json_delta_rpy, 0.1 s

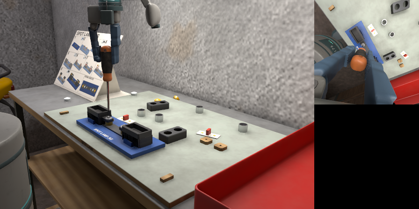R 419 -103 228, 0 -1 -100, 64 -77 1, 31. Base. Camera -69 -811 362, 65 69 -30, 73 -68 0

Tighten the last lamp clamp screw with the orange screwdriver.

{"arm": {"position": {"x": -0.5, "y": 2.6, "z": 0.0}, "rotation": {"roll": -0.2, "pitch": 0.0, "yaw": 7.5}, "grip": 0.24}}
